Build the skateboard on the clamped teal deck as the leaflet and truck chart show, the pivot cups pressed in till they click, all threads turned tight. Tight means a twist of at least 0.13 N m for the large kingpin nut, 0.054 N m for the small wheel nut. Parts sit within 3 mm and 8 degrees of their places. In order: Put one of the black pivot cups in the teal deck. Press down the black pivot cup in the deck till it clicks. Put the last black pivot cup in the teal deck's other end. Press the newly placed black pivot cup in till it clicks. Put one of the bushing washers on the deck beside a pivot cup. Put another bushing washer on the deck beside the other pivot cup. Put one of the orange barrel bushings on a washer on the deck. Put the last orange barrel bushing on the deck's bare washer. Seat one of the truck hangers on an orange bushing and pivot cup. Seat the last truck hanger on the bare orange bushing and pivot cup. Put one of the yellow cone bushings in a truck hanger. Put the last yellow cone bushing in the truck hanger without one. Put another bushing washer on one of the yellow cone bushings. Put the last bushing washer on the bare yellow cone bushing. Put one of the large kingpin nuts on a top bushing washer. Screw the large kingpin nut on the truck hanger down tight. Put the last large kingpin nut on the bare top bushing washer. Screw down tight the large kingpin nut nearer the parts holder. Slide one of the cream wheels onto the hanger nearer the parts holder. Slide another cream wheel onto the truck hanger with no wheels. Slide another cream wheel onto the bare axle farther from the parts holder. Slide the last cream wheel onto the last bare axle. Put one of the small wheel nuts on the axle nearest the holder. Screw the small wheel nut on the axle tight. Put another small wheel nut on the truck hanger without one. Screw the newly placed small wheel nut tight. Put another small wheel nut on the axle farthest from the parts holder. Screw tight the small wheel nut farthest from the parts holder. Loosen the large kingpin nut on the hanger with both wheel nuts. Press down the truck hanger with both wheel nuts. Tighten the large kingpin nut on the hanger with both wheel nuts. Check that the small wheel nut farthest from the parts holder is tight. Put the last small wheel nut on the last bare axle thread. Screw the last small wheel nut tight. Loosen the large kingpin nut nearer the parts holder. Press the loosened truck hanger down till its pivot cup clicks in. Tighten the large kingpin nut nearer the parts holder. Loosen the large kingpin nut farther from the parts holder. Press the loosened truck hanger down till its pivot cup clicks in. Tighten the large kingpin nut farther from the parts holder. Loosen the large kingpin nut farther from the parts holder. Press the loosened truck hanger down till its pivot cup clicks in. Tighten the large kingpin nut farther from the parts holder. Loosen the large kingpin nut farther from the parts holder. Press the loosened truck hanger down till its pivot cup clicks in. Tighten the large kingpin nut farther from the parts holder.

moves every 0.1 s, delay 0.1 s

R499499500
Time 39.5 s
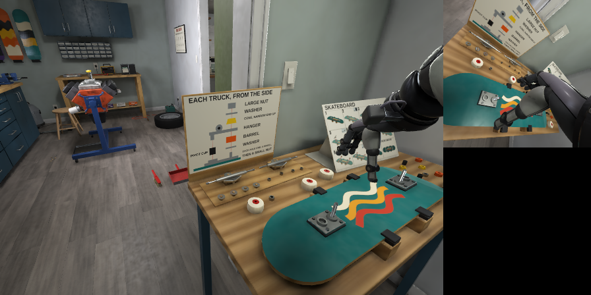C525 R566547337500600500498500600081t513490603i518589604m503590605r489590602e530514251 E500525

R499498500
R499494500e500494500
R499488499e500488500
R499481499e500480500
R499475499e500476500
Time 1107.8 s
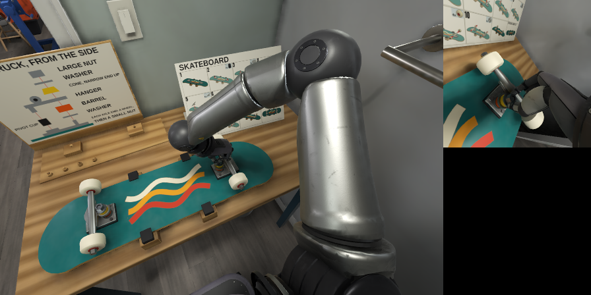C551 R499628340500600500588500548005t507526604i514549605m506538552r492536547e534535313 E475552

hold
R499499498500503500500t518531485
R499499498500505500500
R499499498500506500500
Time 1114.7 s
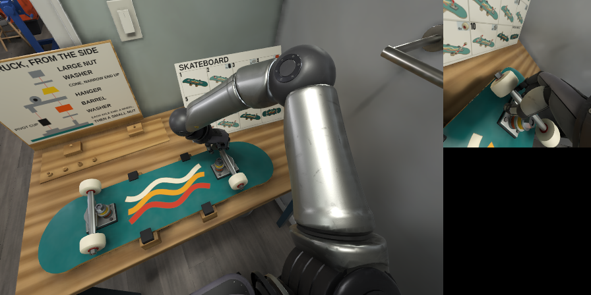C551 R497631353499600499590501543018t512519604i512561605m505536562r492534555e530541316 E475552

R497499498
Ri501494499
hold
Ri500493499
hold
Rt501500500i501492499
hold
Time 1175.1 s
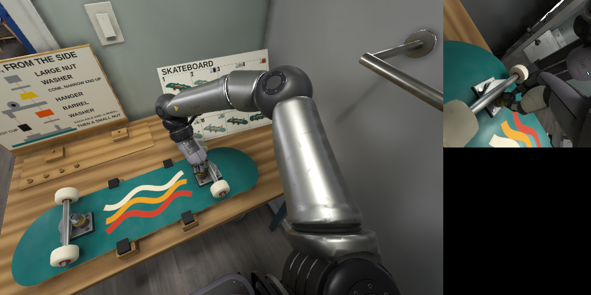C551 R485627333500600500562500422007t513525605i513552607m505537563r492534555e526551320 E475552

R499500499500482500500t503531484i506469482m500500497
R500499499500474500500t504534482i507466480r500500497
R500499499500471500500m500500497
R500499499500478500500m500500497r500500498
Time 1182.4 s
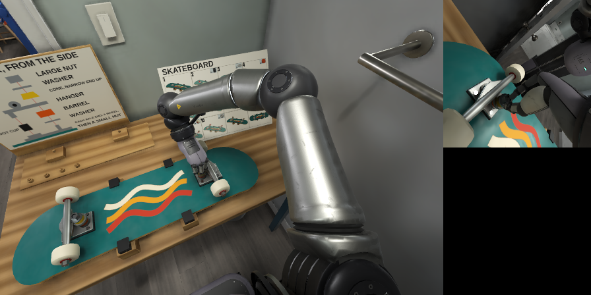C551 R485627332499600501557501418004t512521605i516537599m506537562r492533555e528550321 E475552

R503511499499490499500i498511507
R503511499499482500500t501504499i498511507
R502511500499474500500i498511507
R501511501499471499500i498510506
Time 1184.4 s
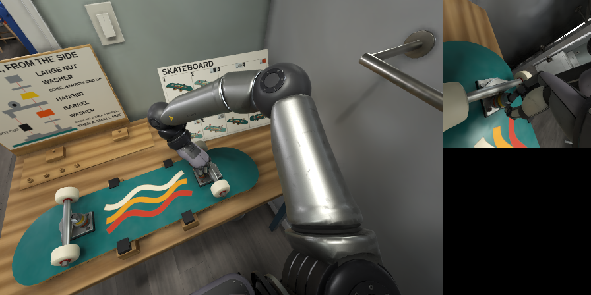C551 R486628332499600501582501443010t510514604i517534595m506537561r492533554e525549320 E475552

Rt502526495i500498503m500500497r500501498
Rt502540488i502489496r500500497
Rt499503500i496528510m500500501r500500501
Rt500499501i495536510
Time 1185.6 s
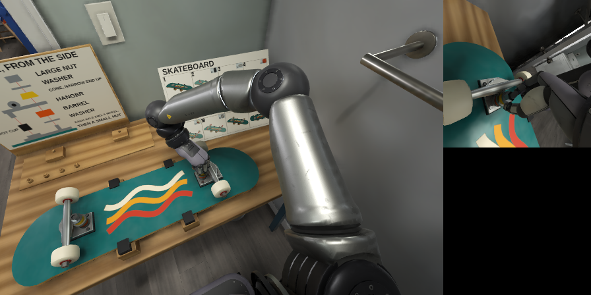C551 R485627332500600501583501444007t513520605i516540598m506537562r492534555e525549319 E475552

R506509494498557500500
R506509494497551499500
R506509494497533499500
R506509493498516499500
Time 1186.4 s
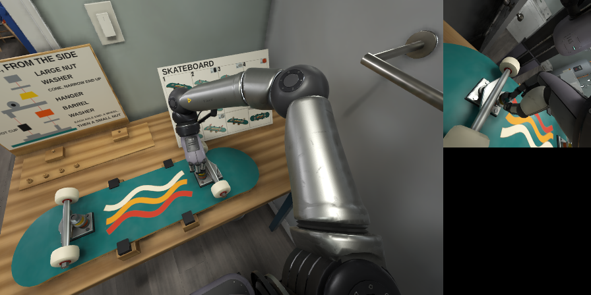C551 R485627332499600501529501404007t513520605i515542599m506537562r492534555e534551320 E475552

Ri495549503
R506512492t500508500i497519508
R507514492499499499500i498512506
R507515492499498499500t500508500i498510506
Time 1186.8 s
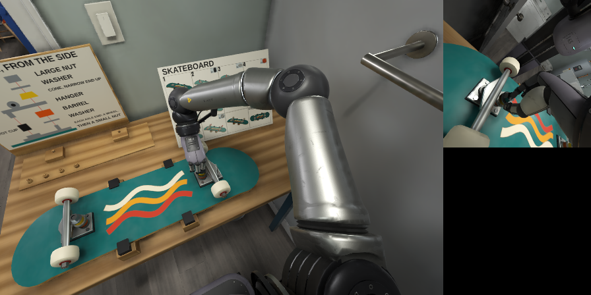C551 R485626332499600501529501404006t513521605i515541600m506537562r492534555e534551320 E475552

R506514496499498499500t500503499i498510506
R506513498499498499500
R505513499499498499500i498512507
R505513499499494499500i498512507
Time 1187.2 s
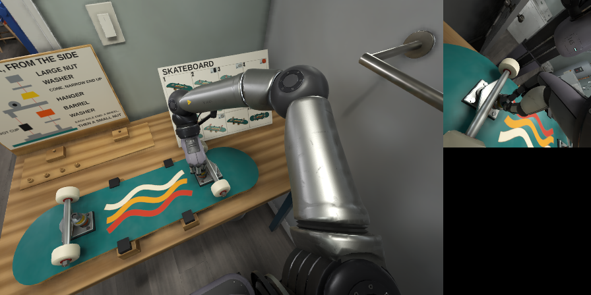C551 R485627332499600501531501405004t512519606i516533598m506537562r492534555e533551322 E475552

R505513500499486499500
R505513500498478499500i497512507
R504513501498472499500i497512507
R503513501498474499500
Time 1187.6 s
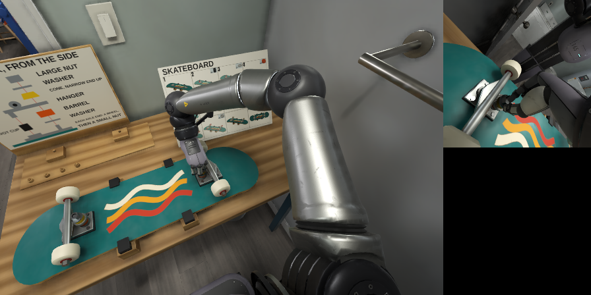C551 R486627332499600502543502410005t511517605i516531598m506537562r492534555e531551322 E475552

Ri497511507
Rt502522495i499506503m500499499r500500499
Rt504535488i501495496m500500497r500500497
Rt506544481i503487489
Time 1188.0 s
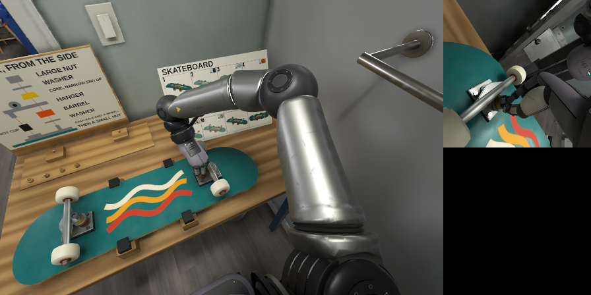C551 R486627332500600501562501421005t511516605i517529599m506537562r492534555e528550322 E475552

R502512501498499499500i503488490m500500497
R502511501t510536483i502490492m500500497r500500498
Rt507513493i501496497r500500498
R500507505499498499500t505505498i500500501m500500497r500500498
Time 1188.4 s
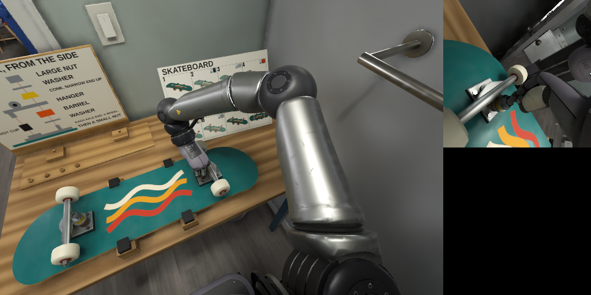C551 R486629331500600501563501422000t509547595i518523593m506537558r492534552e528551322 E475552

R500506505500482500500t505504499r500500498
R500506505500465500500t505501500i500502502r500500498
R499507505499451499500t504499502i499504504m500500498r500500498
R498507504499445499500t503495503i498508506m500500498r500501498
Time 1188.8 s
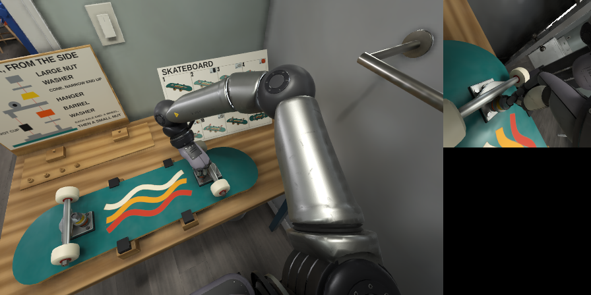C551 R486629331499600501575501433000t510547596i518524593m506537556r492534549e526550321 E475552

R497507503499442499500t503490505i497513509m500500498
R495507501499442499500t503483506i496519511m500500498r500501498
R495507499499441498500t503486505i496517510m499500500r500501501
R494507498499441498500t504488505i497516510m500500502r500500502
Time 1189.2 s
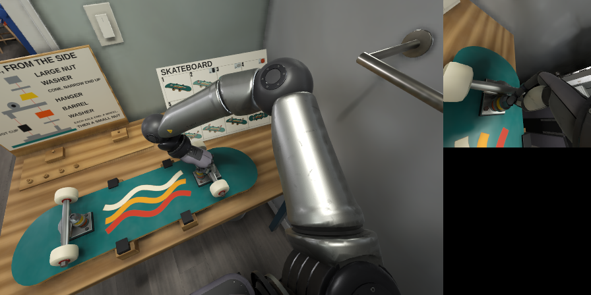C551 R487628332499600502600501490000t509544598i518525594m506537554r492535547e524546319 E475552

R494508496498441498500i497514509m500499503r500499503
R494508494498441498500t505491504i497513508
R495509493498441498500
R495509492498441498500t505489504i497514508m500500501r500500501
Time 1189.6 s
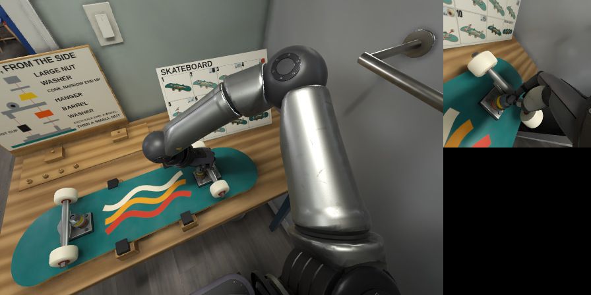C551 R487628333499600502585500553000t507542599i517527596m505537556r492535550e527541316 E475552

R496510490499441498500
R497510489499441498500
R498511489499441498500
R499512489498441498500
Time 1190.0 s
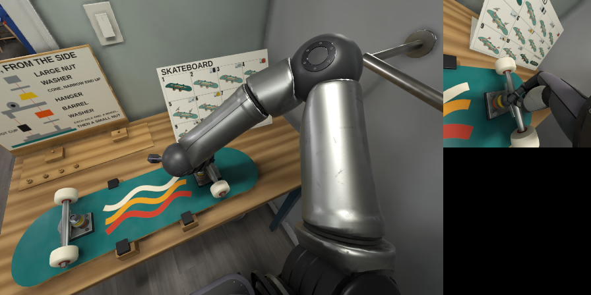C551 R486627334498600502535499594000t506543598i517531598m505537557r492535551e537536314 E475552

R500512489498441498500
R501512489499441498500
R502513489499441498500
R503513489499441498500i499506504m500500501r500500501
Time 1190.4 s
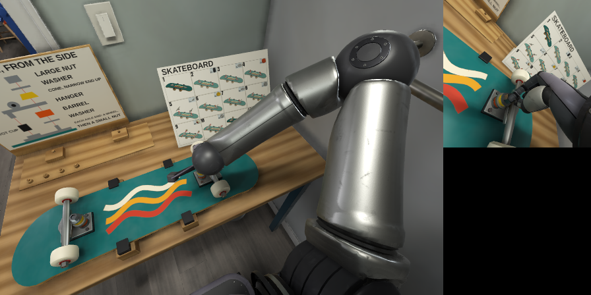C551 R485627334498600501470498595000t505543597i516534599m505537557r492535551e551534311 E475552

R503514490499441498500t508491505i499504503
R503515491499441498500t509493504i500502502
R503515491499441498500t509495503i500501501m500500499r500500499
R504515491498445498500t509498502i500499500
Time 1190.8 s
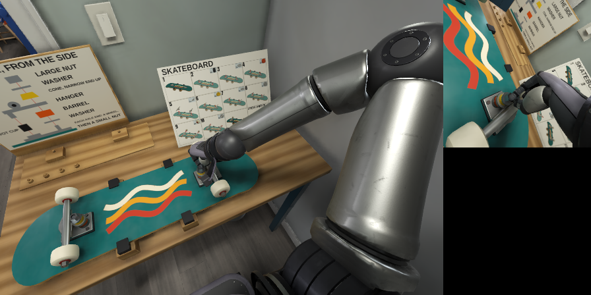C551 R485626334499600502417498556000t504539599i515536601m505537558r492535551e555530306 E475552

R504515491497460498500
Rt509501501i500496499m500500499
R505516492498491499500t510502500i501495498m500500499r500501499
Rt509504500i501493497m500501498
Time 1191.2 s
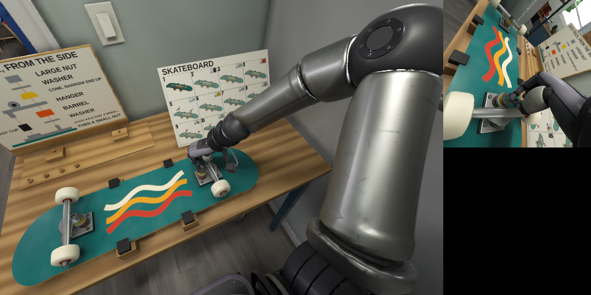C551 R485626333499600502401499510000t504537600i515537602m505537557r492535550e549526305 E475552

R505516492t510506499i502492496r500501498
hold
R505516490497499499500t508504499i500493496
R504515492497497499500t507495502i499505501m500499503r500499503
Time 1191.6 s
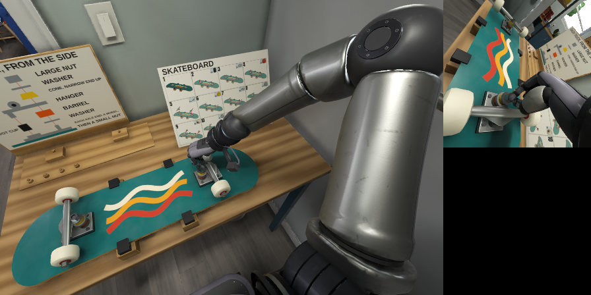C551 R485626333499600502400499508000t504539599i515536602m505538555r492536549e549526306 E475552

R504515492497507499500t507485505i498518504m500500505r500499505
R503514492498529500500t506482505i497522504m500500505
R503514492498550500500t507478506i497525505m500500505r500499504e532522507
R502514492498562500500t509475507i497527505r500499503e535534513
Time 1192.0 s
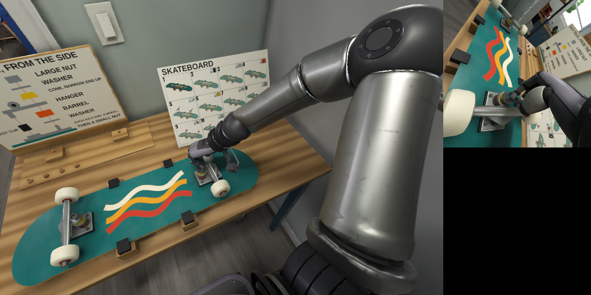C551 R486626333499600502401499517000t505538598i515540600m505537559r492535553e550526306 E475552

R501513494497566499500t509484503i497529506m500500501e522536518
R500512495497567499500t503498501i497531506m500500501e499530522
R499512497497568500500t500504500i497533506
R499512499498568500500t498505499i497534505
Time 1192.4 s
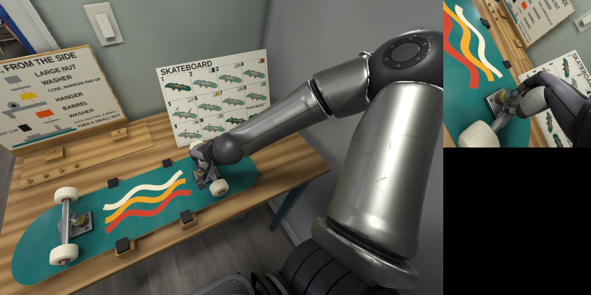C551 R485626333500600501437499577015t515515605i515546600m506537562r492534555e556534310 E475552

R500513501499568500500i497535504
R501513503499568499500i496537503
R502514503499568499500i496538503
R503514503498569499500i495539502
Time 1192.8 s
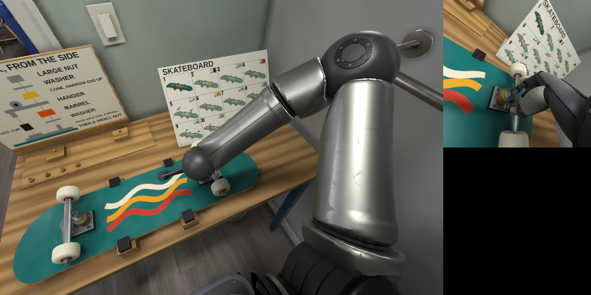C551 R486626332498600501508499600011t513520604i515548601m506537563r492534555e543535315 E475552

R505515502498569499500i495538501
R506515502497569499500
R508515501497569499500i494539500e475527511
R510515500497569500500
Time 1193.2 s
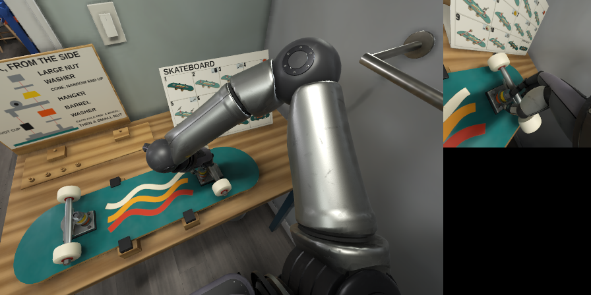C551 R485626333499600502575499566011t513520604i515550602m506537563r492534555e530539317 E475552

R511515499497569500500i493540500
R511515497497569500500i492542500
R510514496497569500500
R509514495497568500500
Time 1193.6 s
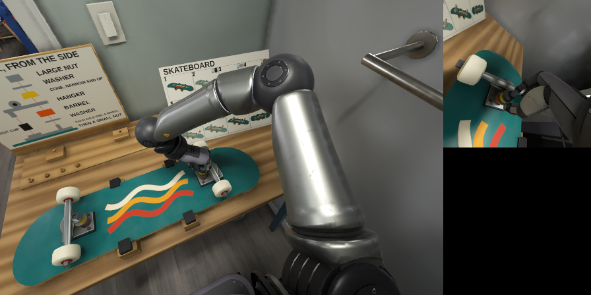C551 R486626333499600502600501494009t513520604i515545601m506537563r492534555e525545318 E475552

R508514494497568500500i492546501
R508513493498568500500
R507513493498557499500
R507513494498537499500i492549502
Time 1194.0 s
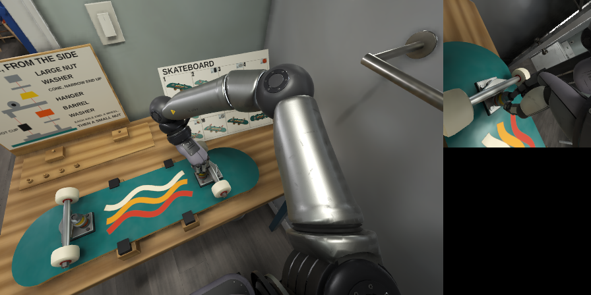C551 R486626332499600502568502426007t513520604i515542600m506537563r492534555e529550320 E475552

hold
hold
hold
Ri493549502
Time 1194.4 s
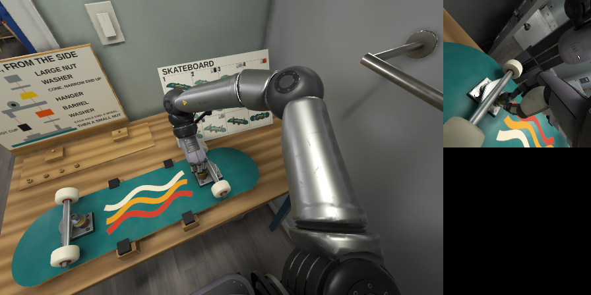C551 R485627332499600501541501409007t513520604i515542600m506537563r492534555e532551321 E475552

Rt500506500i495527507
R508514493499499499500t500507500i497514506
R508515493i498511506
R507515496499498499500t500501500i498512507
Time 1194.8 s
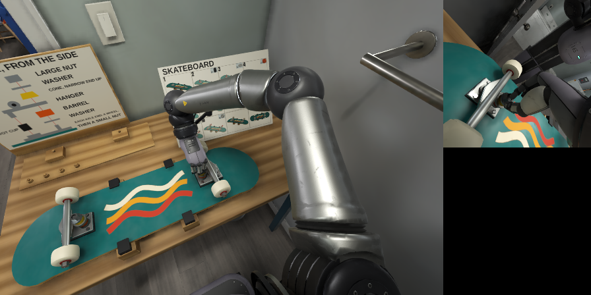C551 R486627332500600501542501409004t513521605i516537598m506537563r492534555e532552321 E475552

Ri497513508
R506514499499498499500i497513508
R505514500499496500500i497513508
R505514500499482500500i497513508
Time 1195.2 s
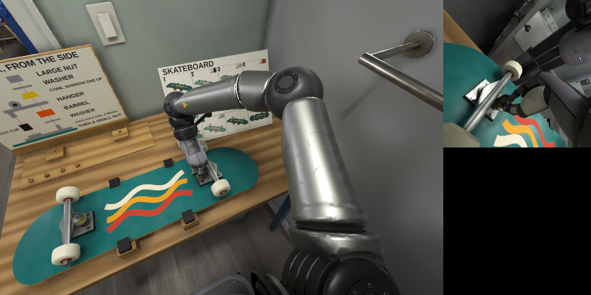C551 R486627332500600501544501410005t512517605i516532598m506537563r492534555e532552322 E475552

R505514501499466499500i497512507
R504514502499452499500i497512507
R503514503498446499500t501513498i497514506m500500499
R501514502498442499500t502520496i498508504m500500497r500500498
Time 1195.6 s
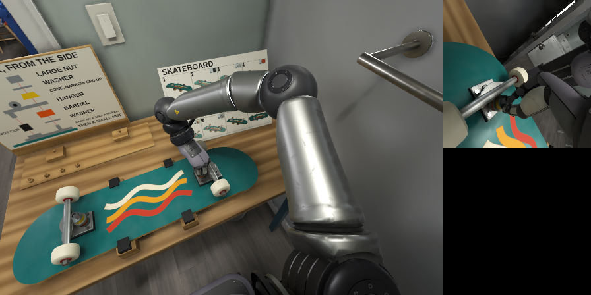C551 R486627332499600502574502433005t512515605i517529598m506537563r492534555e528551322 E475552

R500514502498441498500t503526493i500503501
R499513500498441498500t503526493m500500497r500500497
R500511499498441498500i499504503m500500497
R500511498498440498500r500500498
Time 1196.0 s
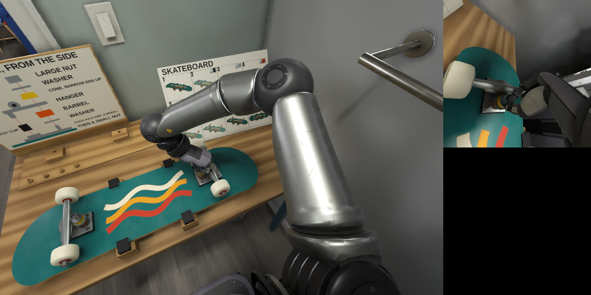C551 R487628332499600502600501492000t509522604i516529596m506537559r492534553e525547319 E475552

R500511497498440498500m500500497r500500498
R499512495498440498500
R499512494498440497500m500500497r500500498
R500512493499440497500
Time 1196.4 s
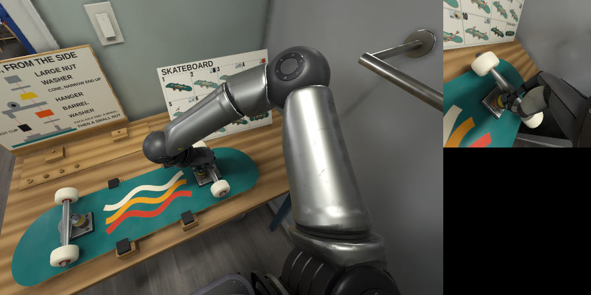C551 R486627333498600502583501556000t510522604i517530597m506537556r492534551e528542317 E475552

R500512492499440497500m500500498r500500498
R501513492498440497500
R502513491498440497500m500501498r500501498
R502513491498440497500
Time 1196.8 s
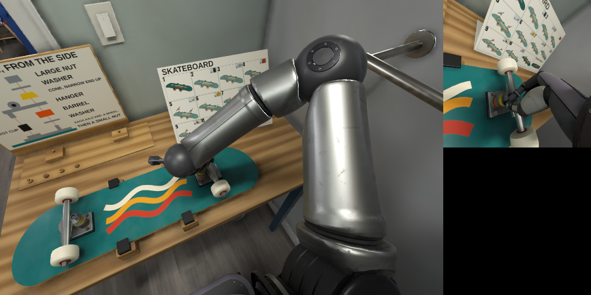C551 R486627334498600502530499596000t510524604i516533599m506537554r492534549e537537315 E475552

R503514491499441497500t504516495i500500501
R503514491499441498500t503509498i499504504m500500501r499501500e544507492
R504514491499440498500t503506499i499506504m500499502r499501501e541507491
R504514491498440498500m500499503r500500502e530503490
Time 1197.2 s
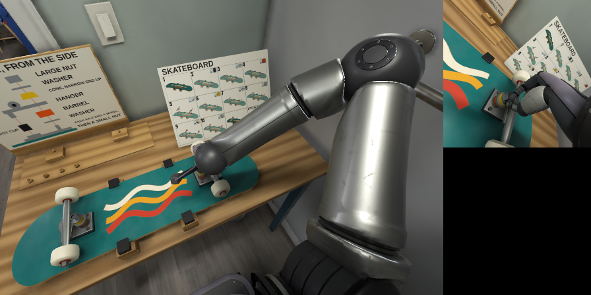C551 R485626334498600502464498593000t511526604i516535600m506538553r492535548e552535312 E475552

R504515492499443498500t502507498i499502502m500499503
R504516493499459498500t501507498i500500501
Rt501508498i500498501
Rt501508498i500497500
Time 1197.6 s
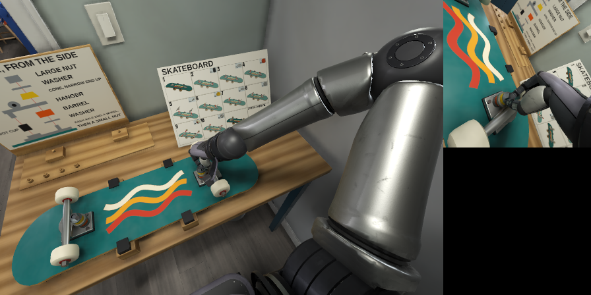C551 R485626333498600502419498558000t513528604i515538602m506537556r492535550e558532307 E475552

Rt501510497i501496499m500500499
Rt501511496i501495498r500501499
Rt501512496i501494498m500501498
R503511495t501510497i500496499m500500499
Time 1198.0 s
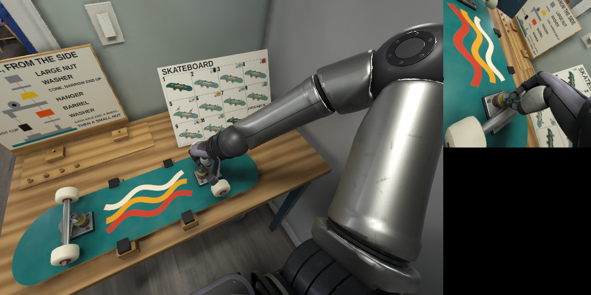C551 R486626333499600502417498555000t513529604i515538602m506537556r492535549e557531307 E475552

R500503498t500502499i499506502m500500503r500499502
R499496500t500494500i498517503m500499506r500498506
R498491500t500490501i498520503m500499506
R498489501t500490501i498521503m500500505
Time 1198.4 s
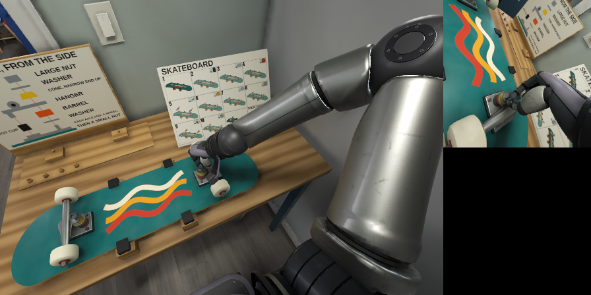C551 R486625333500600500416500555000t513528603i514544603m506536559r492534552e555528305 E475552

Rt500494501i498518502m500500502r500500502
Ri499507500
Ri500499500
R500499499
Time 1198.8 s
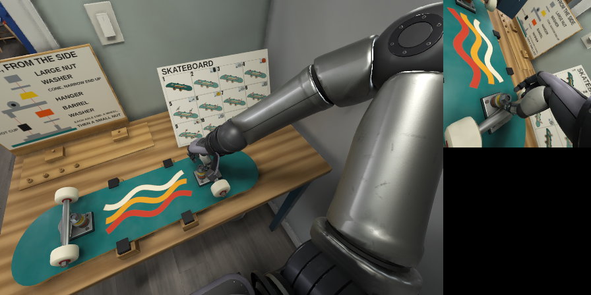C551 R485623333500600500417500555017t513520604i512562605m506536562r492534555e553525303 E475552

hold
hold
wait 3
R499501499
hold
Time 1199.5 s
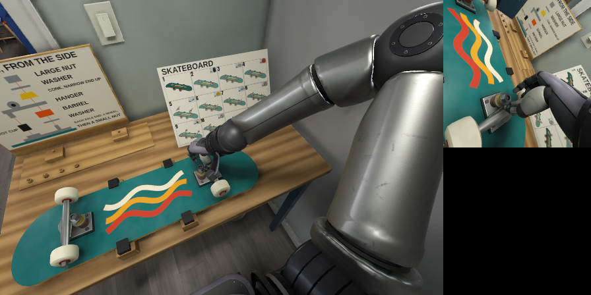C551 R485623333500600500417500555016t513519605i513559605m506536562r492534555e553525303 E475552

hold
R499500500
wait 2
R499500499
R499499499500499500500
R499495499500497500500
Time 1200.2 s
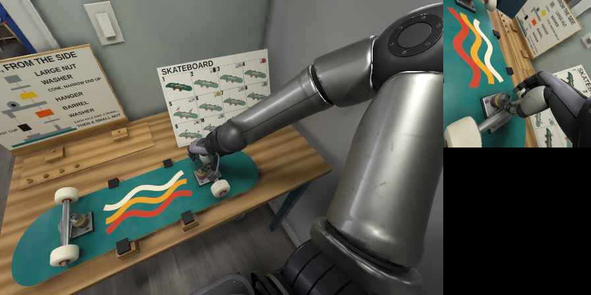C551 R485623333500600500417500555016t513519605i513559605m506536562r492534555e553525303 E475552

R499491499500493500500
R499491500500485500500
R498494500500477500500
R498498500500470500500
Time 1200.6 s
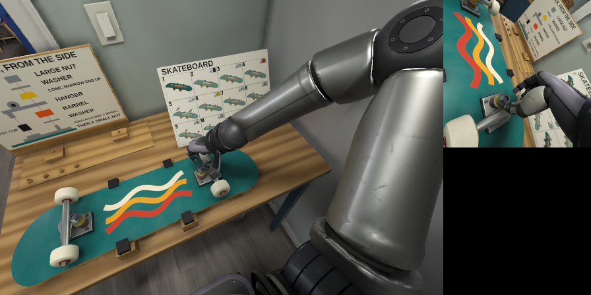C551 R485621333500600500413500549016t513519605i513559605m506536562r492534555e551522301 E475552

R498500500500469500500e477496501
R499504500500473499500
R499507500500480500500
R499507500500489500500
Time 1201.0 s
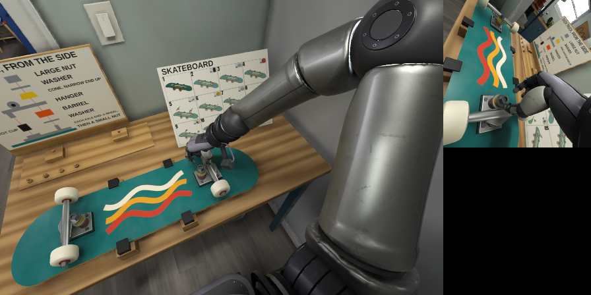C551 R485621333500600500402500518016t513519605i513559605m506536562r492534555e543520300 E475552

R499504499500495500500
hold
hold
hold
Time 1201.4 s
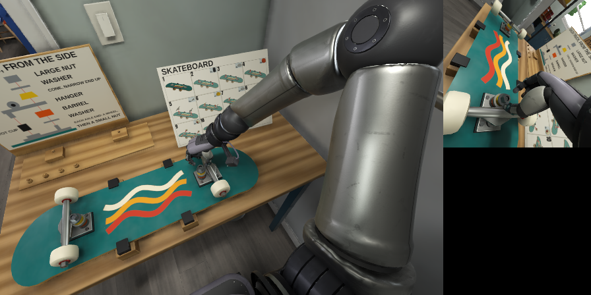C551 R485623333500600500400500507016t513519605i513559605m506536562r492534555e542521302 E475552

hold
R499502499
R499504499500504500500
R499506500500521500500
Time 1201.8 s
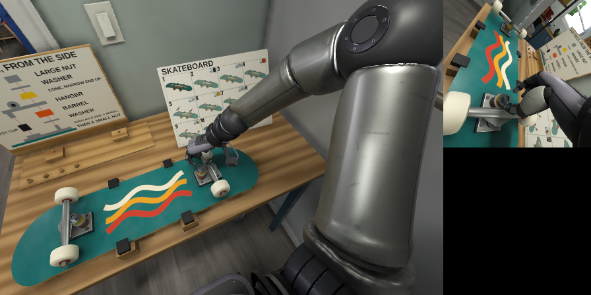C551 R485623333500600500400500508016t513519605i513559605m506536562r492534555e542522302 E475552

R499505500500541500500
R500503499500556500500
R501501498500563499500
R502499498500565499500
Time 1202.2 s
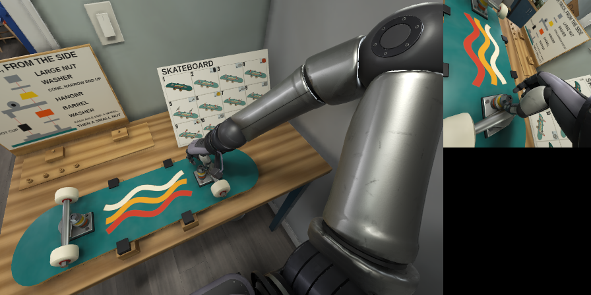C551 R484625333500600499414500550016t513519605i513559605m506536562r492534555e551525304 E475552

R501499500501566499500
R500498500502566500500
R499499500502566500500
R500499500501565500500
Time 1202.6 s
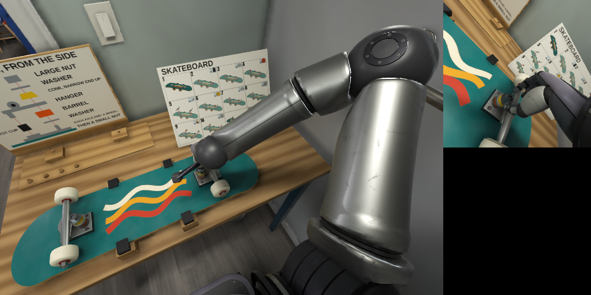C551 R485625333500600499472501596016t513519605i513559605m506536562r492534555e552532309 E475552

R500499500501565499500
R500499499501565499500
R499499498501565499500
R499500498500565500500
